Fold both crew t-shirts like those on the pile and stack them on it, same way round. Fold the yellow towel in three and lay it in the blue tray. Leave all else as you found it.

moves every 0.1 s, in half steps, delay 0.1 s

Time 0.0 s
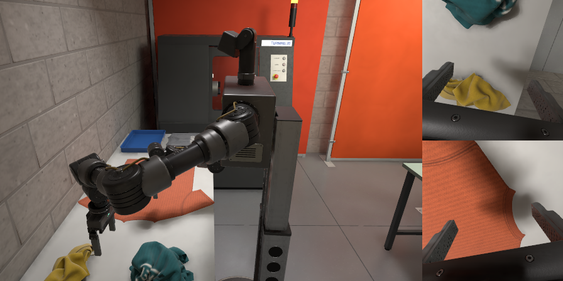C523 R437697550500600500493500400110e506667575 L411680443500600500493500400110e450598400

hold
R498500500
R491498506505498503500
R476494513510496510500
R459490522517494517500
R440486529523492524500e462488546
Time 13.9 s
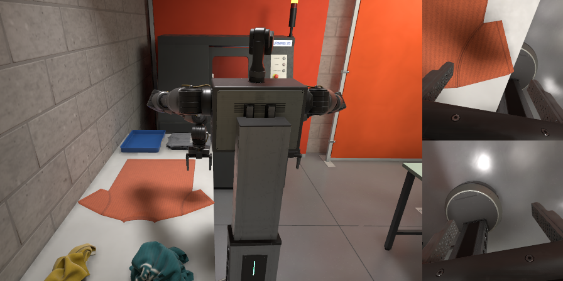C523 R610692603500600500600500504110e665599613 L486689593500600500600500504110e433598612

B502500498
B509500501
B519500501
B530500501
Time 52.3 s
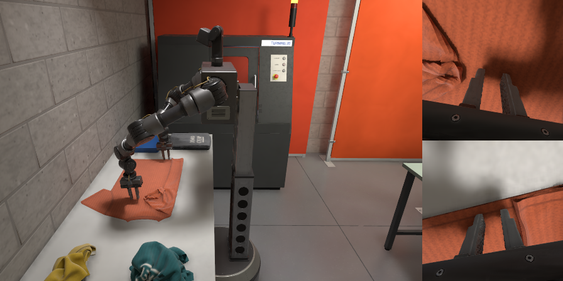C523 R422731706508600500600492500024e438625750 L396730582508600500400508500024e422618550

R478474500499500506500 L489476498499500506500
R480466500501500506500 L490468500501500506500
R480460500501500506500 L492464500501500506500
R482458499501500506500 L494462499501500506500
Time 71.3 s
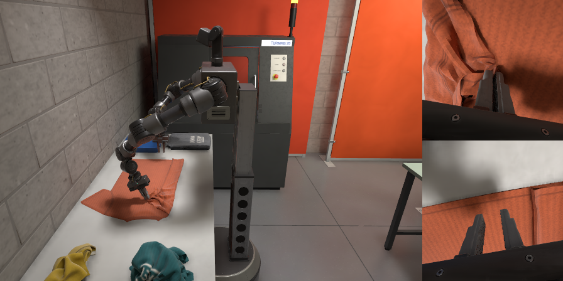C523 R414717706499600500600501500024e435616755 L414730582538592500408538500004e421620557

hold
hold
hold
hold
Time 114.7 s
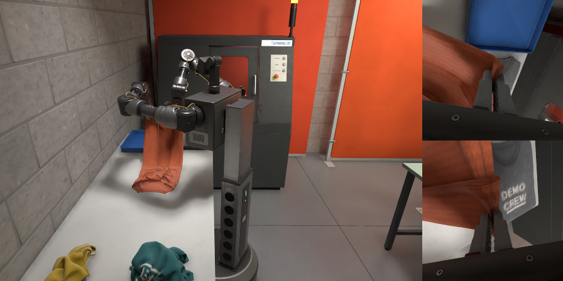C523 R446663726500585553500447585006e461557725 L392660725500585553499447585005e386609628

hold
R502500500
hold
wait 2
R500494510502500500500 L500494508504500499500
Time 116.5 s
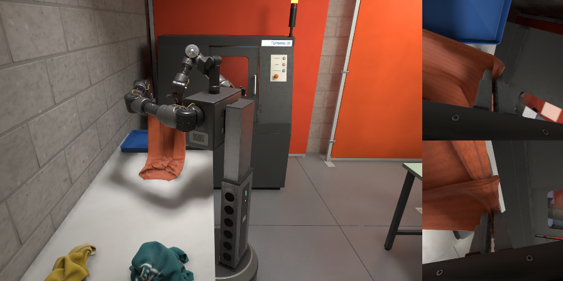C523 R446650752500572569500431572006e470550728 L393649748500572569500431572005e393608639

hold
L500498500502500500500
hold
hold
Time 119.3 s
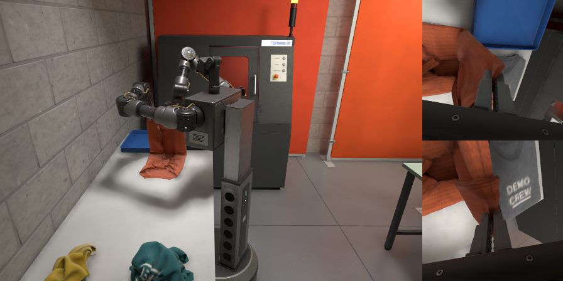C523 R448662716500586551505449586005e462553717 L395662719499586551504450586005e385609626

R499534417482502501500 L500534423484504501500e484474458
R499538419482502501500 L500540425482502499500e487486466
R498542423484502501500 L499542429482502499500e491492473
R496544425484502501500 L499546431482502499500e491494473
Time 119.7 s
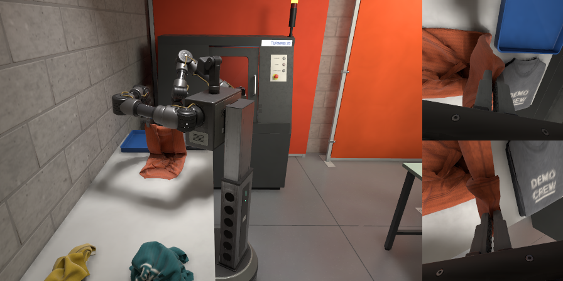C523 R447669700500591541506459591005e457558712 L395669705500591541506459591005e382605618

R497548429484502499500 L499548431484502501500e491494471
R497554431484500499500 L497554431484502501500e491504473
R497558431484500501500e464560482 L498558433484502501500
R496562434484500501500e460576493 L496564434484500499500
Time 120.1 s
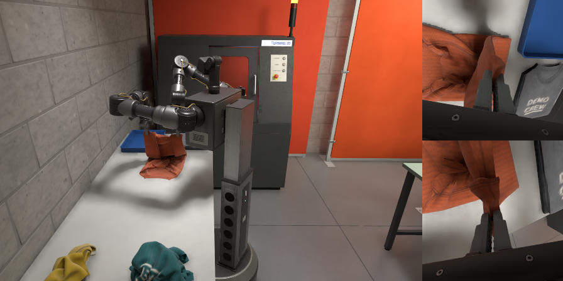C523 R447679687500595532507469595005e451565707 L394678692500595532507468595005e380604612

R496564436484502501500e460582501 L496568436484500499500
R495568442484502501500e462592505 L495572440484502499500
R496570444484502501500e466592504 L498572445484502501500
R496572448484500501500e471592507 L499572449484502501500
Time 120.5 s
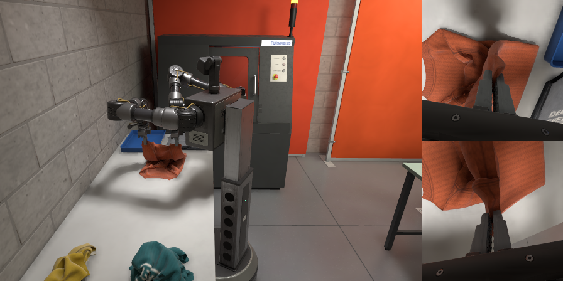C523 R446693674500598520508480598005e442585706 L393693678500598521508480598005e378612607

R497572454484500501500e477598506 L497572454484500501500
R499572460486500501500e483594505 L496574458484500501500
R497574462486502501500e487598508 L497574462486502501500
R496576466488502502500e490602514 L498576466488502500500
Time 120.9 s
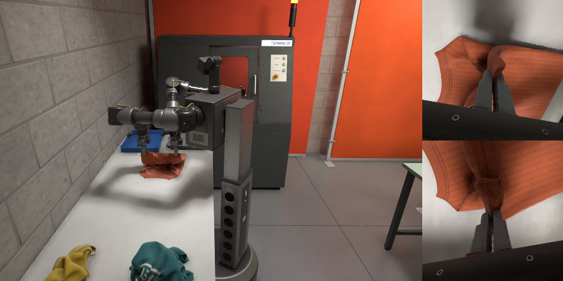C523 R445705666500599512509488599005e439599707 L393705671500599512508488599005e378617607

R496578468488502502500 L498576468488502500500
R497576472488502500500e503602516 L499576474488502500500
R498572476488502500500e507594517 L498570478490502500500
R499562484e509578515 L499560484492500501500
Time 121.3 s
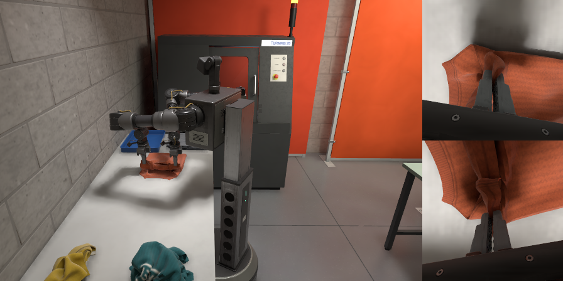C523 R444720660500600504510496599005e438618708 L392720665500600504510496599005e379626608

R500546490494500501500e507548505 L500544488494500501500
R501526494e504526501 L501524494496500501500
Re501506504
R500502498498500500500 L500500500
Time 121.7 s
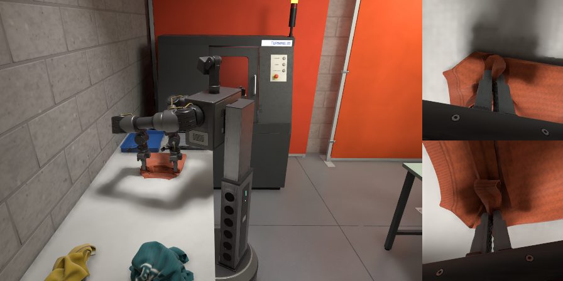C523 R444728658500600501510499599005e439629710 L392728663500600501510499600005e380631610

hold
R500500500
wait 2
R500504498 L500504498498500500500
R501508496 L499510494
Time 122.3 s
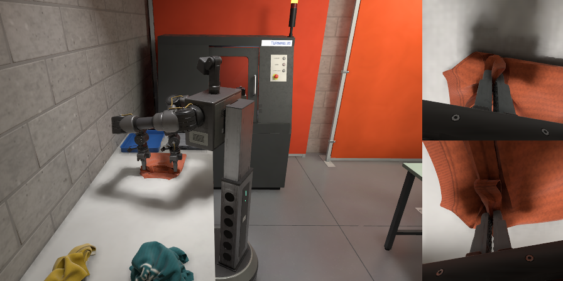C523 R444728658500600500510500599005e439629711 L392727663500600501510499600005e380631610

R500512492 L499514492
R500512492e504522499 L499512492
Re505522503
R500504498498500500500 L500504498
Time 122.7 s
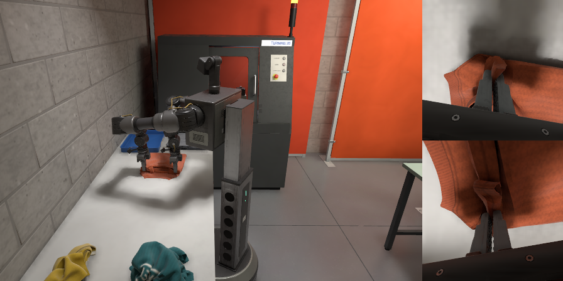C523 R444730657500600500510500599005e440631709 L392729662500600500510500600005e380633609

hold
hold
hold
hold
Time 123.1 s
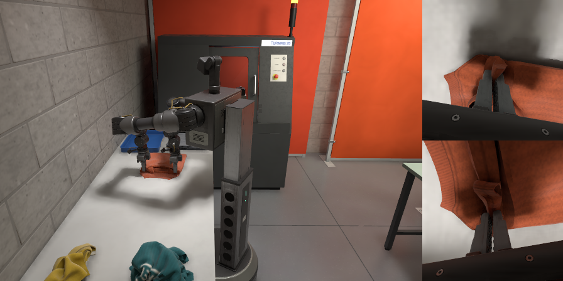C523 R444730657500600500510500599005e440632710 L392730662500600500510500600005e380633609

hold
R501504494500500500517 L501500494500500500518
R500506488 L500500488
R499506482 L499502482
R498504478 L500502476
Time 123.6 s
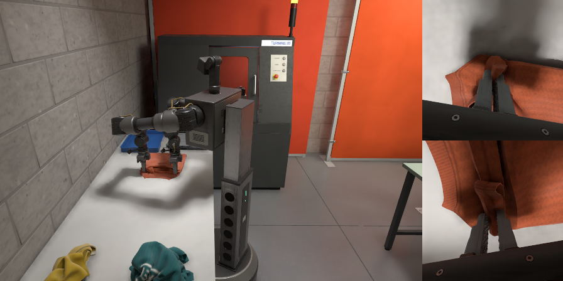C523 R444730656500600500510500599021e440633709 L392730661500600500510500600010e380633608

R498502470 L499502472
R497502464 L498502466
R495502462 L497502462
R495502464 L497502464
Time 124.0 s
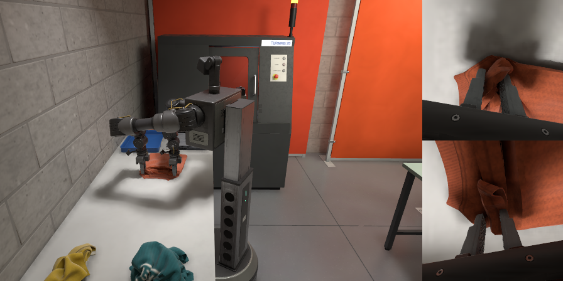C523 R444731651500600500510500599022e440634704 L392730656500600500510500600023e379633603

R497502472 L499500472
R499500482 L499500482
R499494494 L500494492
R500488500 L500488498
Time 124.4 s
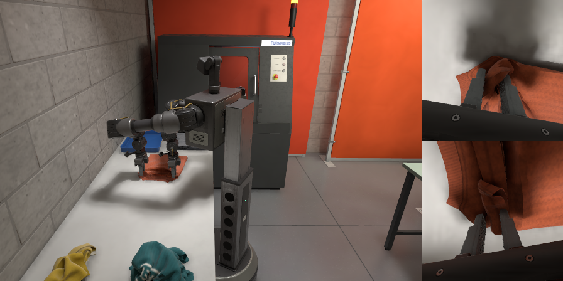C523 R443731645500600500510500599022e440634699 L391730650500600500510500600023e378633598

R501480504 L500480502
R501474506 L502472502
R500468508 L505468503
R500466512 L505466503
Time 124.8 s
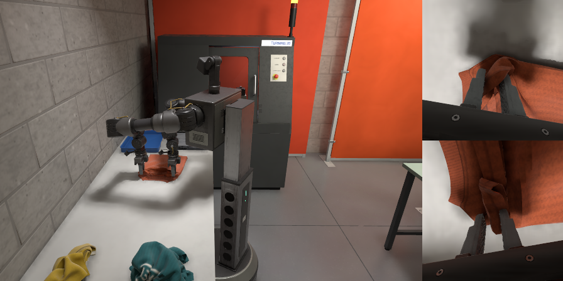C523 R443727646500600500510500599022e439632700 L391727650500600500510500600023e377631598

R500470512 L505472503
R500476510 L502476502
hold
R501494504 L500494500
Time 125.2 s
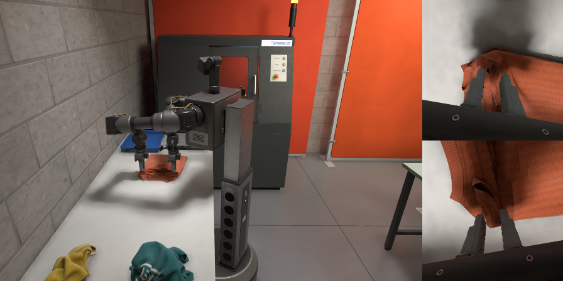C523 R443722648500600500510500599022e438628702 L392721650500600500510500600023e377627598

hold
hold
hold
hold
hold
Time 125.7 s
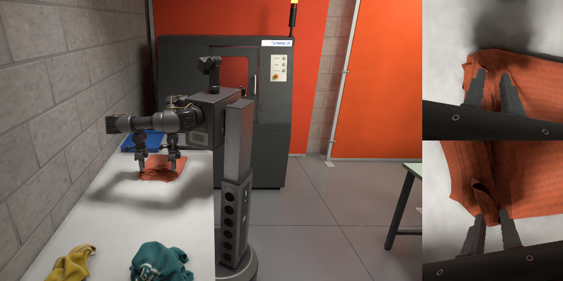C523 R443721648500600500510500599022e438627703 L392721650500600500510500600023e377627598

hold
L502500502
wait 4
R500500502 L500500502500502500500 B500500502
L501500504 B500500504
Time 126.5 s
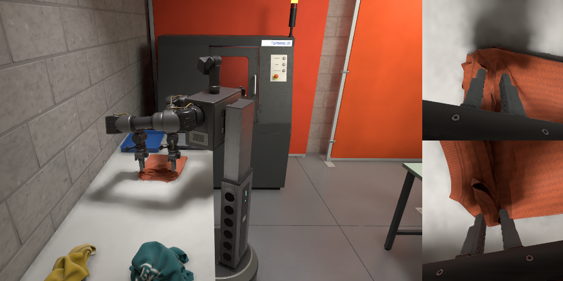C523 R443721648500600500510500599022e438627703 L392721651500600500510500600023e377627598

R501500504500502500500 L501500506 B500500508
R501500504 L501500508500502500500 B500500511
R501500506500504500500 L502500512 B500500514
R504500509500504500500 L503500516500504500500 B500500516
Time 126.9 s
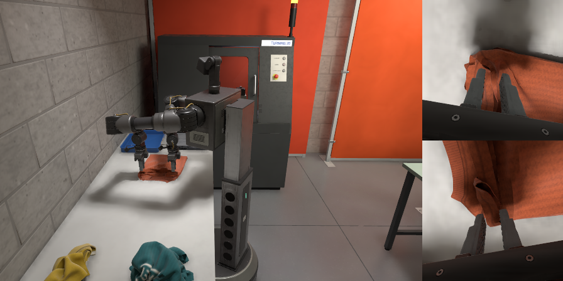C523 R443721647500600500509500600022e437627702 L392721649500600500509500600023e377627596

R505500513500506500500 L502500522500504500500 B500500518
R505500515500506500500 L503498526500506500500 B500500520
R503500518500506500500 L504498532500508500500 B500500522
R504500520500508500500 L504500534500508500500 B500500523
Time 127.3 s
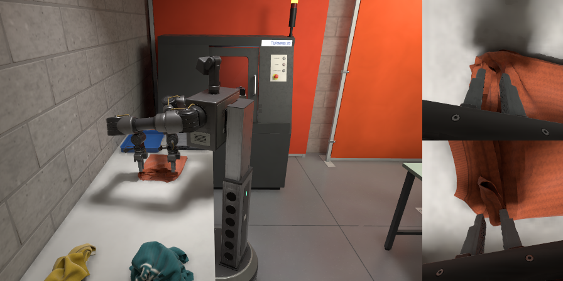C523 R443721646500600500507500600022e434627700 L392721646500600500507500600023e380627593

R504500522500508500500 L505500536500508500500e505494540 B500500524
R504500522500508500500 L505500540500508500500 B500500524
R504500524500510500500 L506498542500510500500 B500500524
R505500526500510500500 L506500542500510500500 B500500523
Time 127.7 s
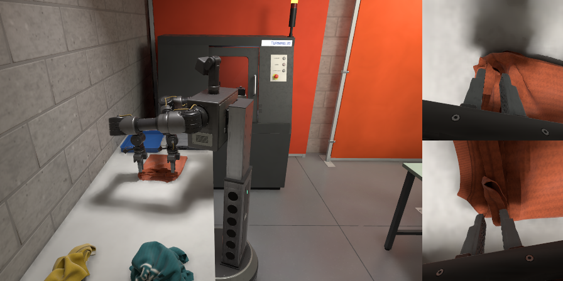C523 R442721645500600500505500600022e429628698 L391721645500600500505500600023e384626591

R507500525500510500500 L506500542500510500500 B500500522
R505500526500508500500 L505500540500510500500 B500500520
R504500524500508500500 L505498540500508500500 B500500518
R504500522500508500500 L505498538500508502500 B500500516
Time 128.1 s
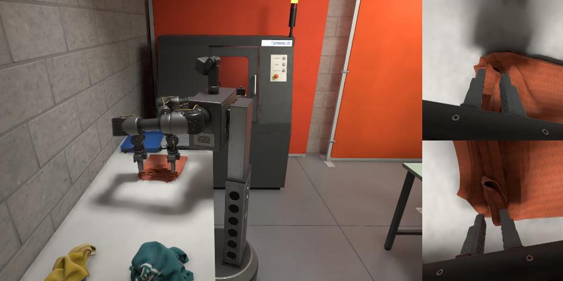C523 R442721645500600500505500600022e425628697 L392721645501600499506500600023e388627590

R504500520500508500500 L502500534500508502500 B500500513
R503500518500508500500 L504500530500508500500 B500500511
R503500516500506500500 L503500526500506500500 B500500508
R503500514500504500500e500494508 L504500520500504500500
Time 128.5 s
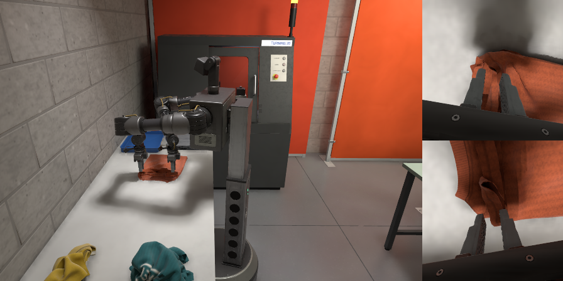C523 R442721646500600500507500600022e422628697 L392721647500600499507501600023e390627592

R504500509500504500500 L503500518500504500500
R501500508 L503500514
R501500506 L502500510500502500500
R501500504500502500500 L501500506
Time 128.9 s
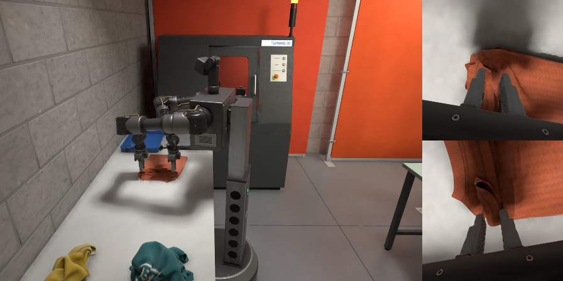C523 R443721647500600500509500600022e422628698 L392721649500600499509501600023e391627594

hold
hold
hold
R501502496504500499530 L499502494504500499530
R502504491510500500500 L498506488510500500500
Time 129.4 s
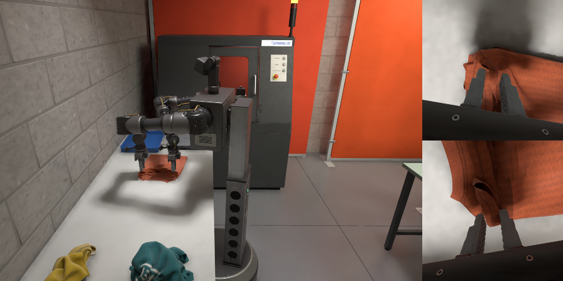C523 R443721648500600500510501600022e422628699 L392721650500600499509501600023e392627595

R504506487514500499500e502492445 L499508482514500499500
R505508485514500499500e503486440 L501510482514500501500
R504508487514500501500e505482438 L499508482514502501500
R506506489514500501500e507488440 L499508486514502499500
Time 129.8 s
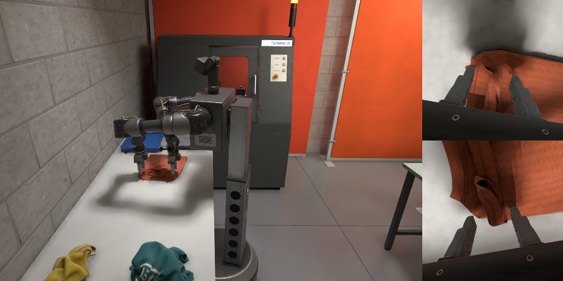C523 R443722646500600507510493599052e422626690 L392722647500600507509493599053e390628587

R504506489512500500500e508490446 L497506486514500499500
R504506489512500500500e508496456 L499506486512500500500
Re507502470 L498504488508500500500
hold
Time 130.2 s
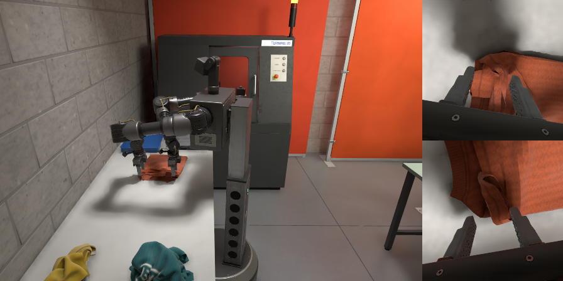C523 R444724643500599515510485598052e423624680 L391723644500599515510485598053e390631578

hold
hold
hold
R500512500 L500512500
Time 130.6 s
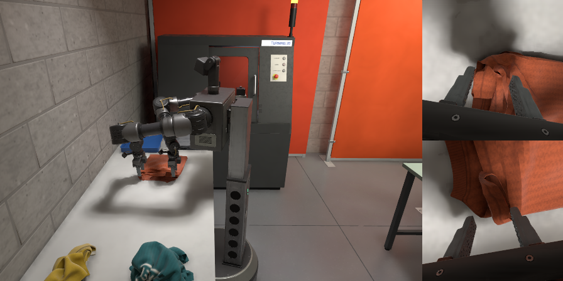C523 R444724643500599517510483598052e424625678 L391724644500599517510483598053e390631576

R500522498 L500522498
R500530500502502500500 L498530500
R500528502 L496530501
R500528502 L498530500
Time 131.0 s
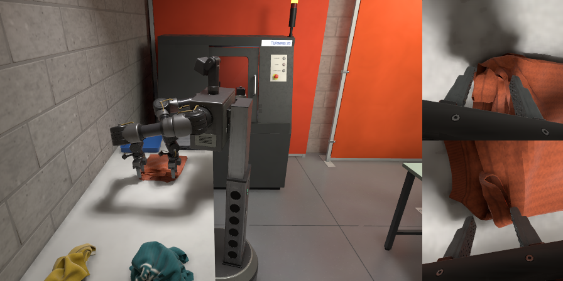C523 R444727643500598517510483598052e424628678 L391727644500599517510483598053e390633576

R500526502 L498526500
R500518500 L500518500
hold
L500502500
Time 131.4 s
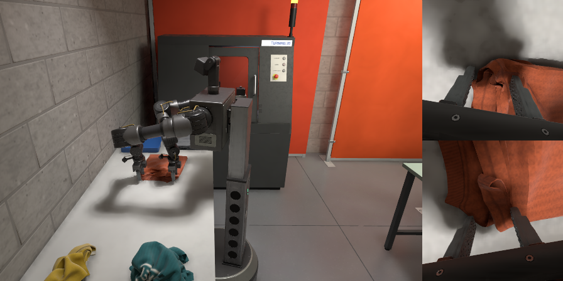C523 R444732643500598518511482598052e425631677 L391732644500599517510483598053e391637577

hold
R500502500
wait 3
L500504502
R500502500 L500506502
R500504500 L500510502
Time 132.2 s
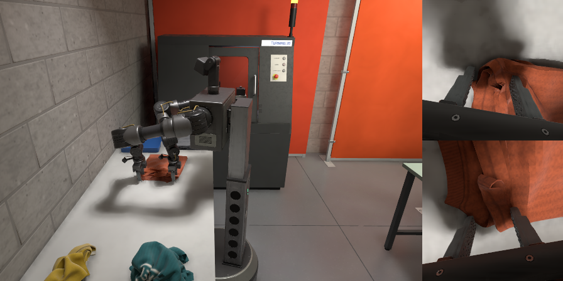C523 R444732643500598518511482598052e425631677 L391732644500599517510483598053e391637577

L500508502
hold
hold
R500502500498500498500
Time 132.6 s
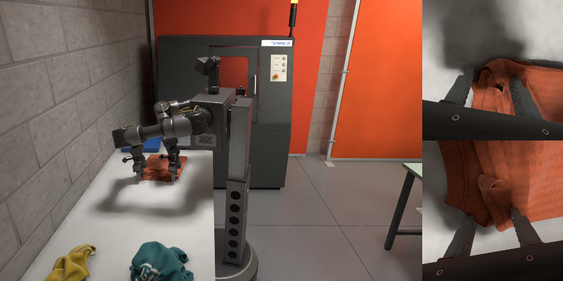C523 R444732643500598518511482598052e425632677 L391733644500599517510484598053e391637578

hold
hold
R498502502500500500490 L500508502502500500460
R500502510500500500490 L502506510502500500460
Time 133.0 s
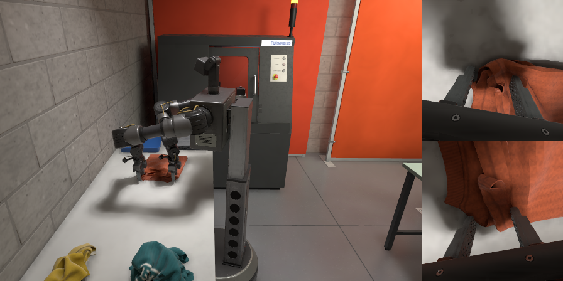C523 R444732643500598518511482598052e425632678 L391733644500599516510484598053e391637578

R501502518500500500490 L501506518502500500460
R503502526498500500490 L503504528
R501502526498500500490 L504504534
R502500520498500498490 L502502524
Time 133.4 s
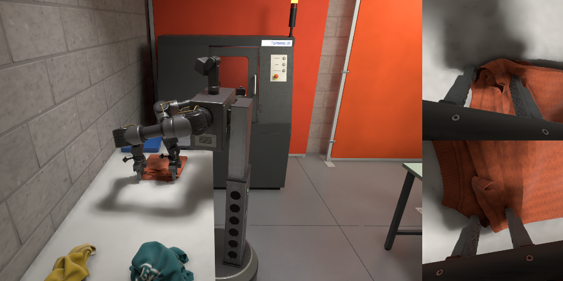C523 R445732646500598518510482598032e424631680 L391733646500599516510485598047e391637580

R500502510500500498490 L500502508502498500490
R500502502500500500490 L498504502502500500490
R500504500500500500490 L498504500502500500490
R500504500500500500490 L498504500500500502490
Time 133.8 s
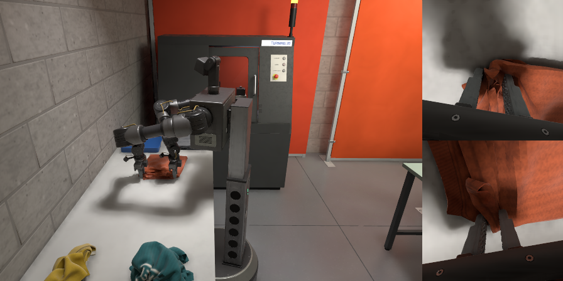C523 R445732648500598518510482598015e424631682 L391733649500598517510483598026e392638582

R500506502500500498492 L500504500500500500490
R500506502500500500494 L500504500500500500490
R500506502498500500495 L499506496498500500494
R500506502498500500495 L497504496498500500495
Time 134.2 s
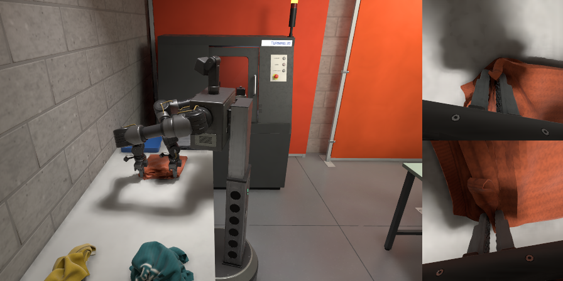C523 R445731648500598518510482598009e424631682 L391733649500598518510482598011e392638582

L497504496498500500494
R500508502500500498500
L500506498
hold
